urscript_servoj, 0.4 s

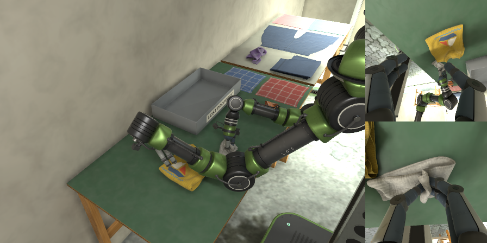R joints -24 15 89 33 -95 107, 503 20 31, 2 -11 -99, 23 -97 11, 0, tips 0 -7 147, 12 8 148, -12 7 148. L joints 32 37 91 51 -116 151, 563 404 266, -20 -31 -93, 83 -56 1, 75, tips 0 46 145, 12 -46 147, -12 -45 146. Torso joints 627. Base. Camera 53 947 1004, 49 -61 -62, -80 -59 -4
servoj([-0.4253, 0.2580, 1.5542, 0.5788, -1.6653, 1.8660]) # right
rq_move(255) # right
set_thumb([0.000, -0.007, 0.147]) # right
set_index([0.012, 0.008, 0.148]) # right
set_middle([-0.012, 0.007, 0.148]) # right
servoj([0.5559, 0.6463, 1.5926, 0.8957, -2.0159, 2.6282]) # left
rq_move(104) # left
set_thumb([0.000, 0.046, 0.145]) # left
set_index([0.012, -0.046, 0.147]) # left
set_middle([-0.012, -0.045, 0.146]) # left
set_torso([0.627])
set_base([0.000, 0.000, 0.0000])

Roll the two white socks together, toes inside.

servoj([-0.4134, 0.2643, 1.6120, 0.5843, -1.7246, 1.8921]) # right
set_thumb([0.000, 0.010, 0.140]) # right
set_index([0.012, -0.004, 0.143]) # right
set_middle([-0.012, -0.005, 0.143]) # right
rq_move(103) # left
set_thumb([0.000, 0.047, 0.145]) # left
set_index([0.012, -0.045, 0.147]) # left
set_middle([-0.012, -0.046, 0.146]) # left
set_base([0.000, 0.000, -0.0002])
